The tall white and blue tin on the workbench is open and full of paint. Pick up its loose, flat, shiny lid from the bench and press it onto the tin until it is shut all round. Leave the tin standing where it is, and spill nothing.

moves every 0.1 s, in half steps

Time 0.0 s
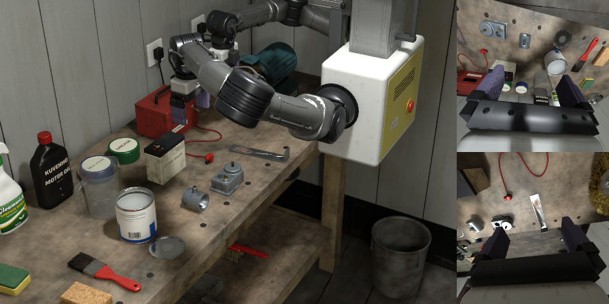C532 R488738736500600500553500585094e546702793 L469717642500600500447500415094e502667568

hold
B501500503
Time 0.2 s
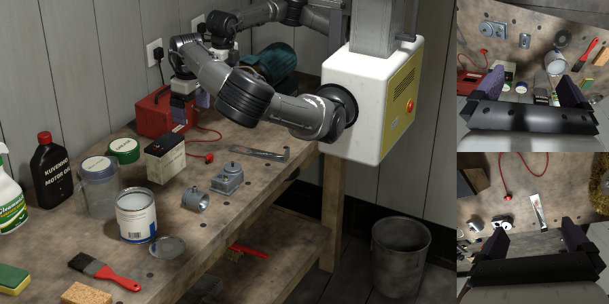C532 R488738736500600500553500585094e546702793 L469717642500600500447500415094e502667568

B503500511
B505500523
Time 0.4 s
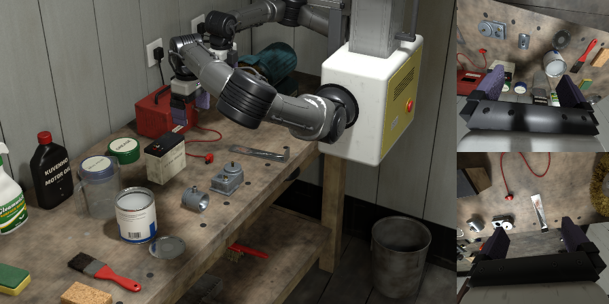C532 R487738734500600500552500586094e544702793 L469717640500600500448500414094e503667567

B508500535
B510499546
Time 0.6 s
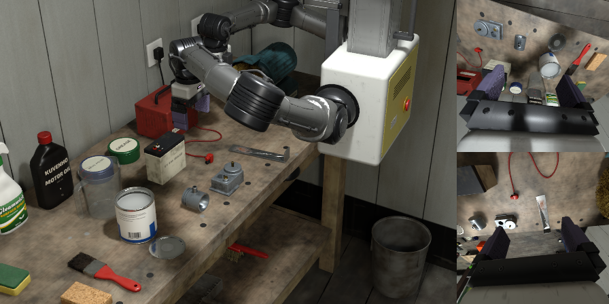C532 R482738729500600500547500588094e537702791 L469717634500600500453500412094e507667563

B513499555
B515499563
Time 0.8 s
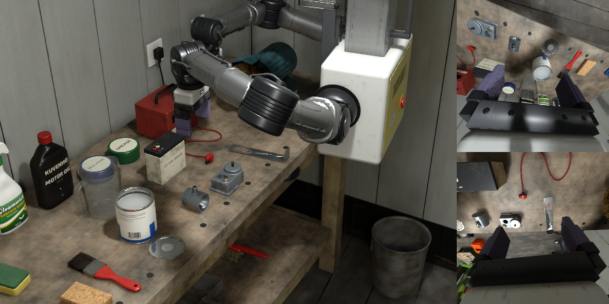C532 R476738722500600500539500592094e526702788 L471717626500600500461500408094e514667559

B517498570
B518496576
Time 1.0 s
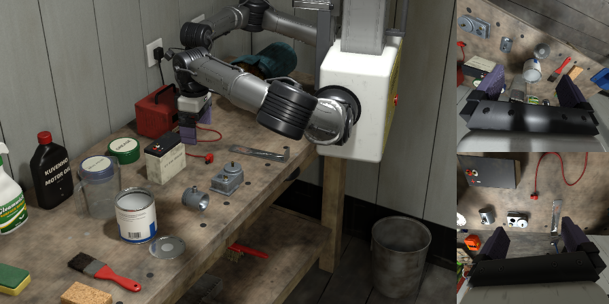C532 R468738711500600500529500596094e512702783 L474717616500600500471500404094e523667554

B519495579
B519494581
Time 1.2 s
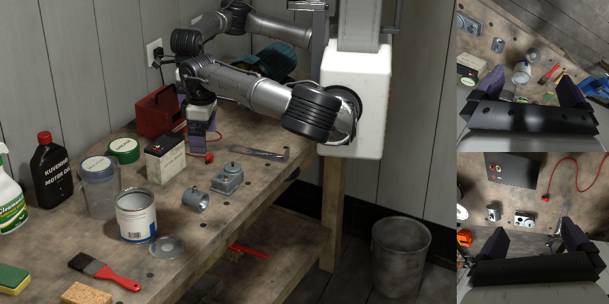C532 R462738700500600500518500598094e497702777 L479717606500600500482500402094e535667550

B518493581
B517492580
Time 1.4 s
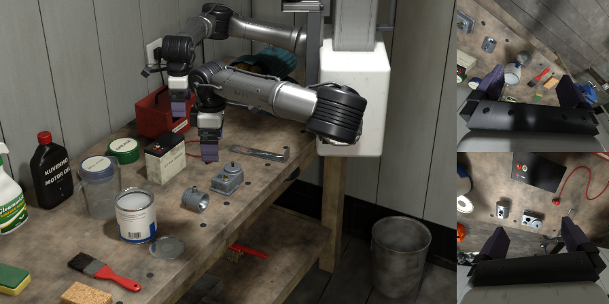C532 R457738688500600500506500600094e483702768 L485717596500600500494500400094e547667548

B516492577
B515491571
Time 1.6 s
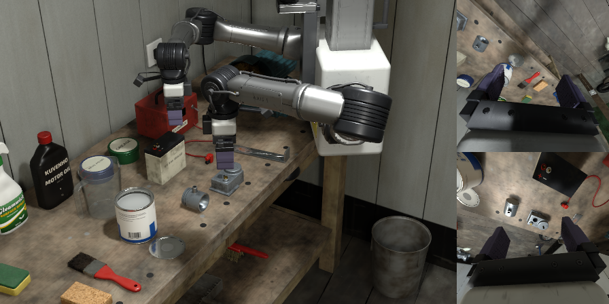C532 R455738680500600500497500600094e471702759 L490717591500600500503500400094e560667547

B513491565
B511492557
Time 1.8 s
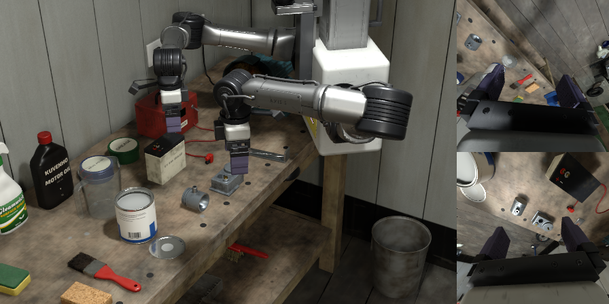C532 R453738668500600500485500599094e461702751 L499717584500600500515500401094e570667548

B508493547
B506494536
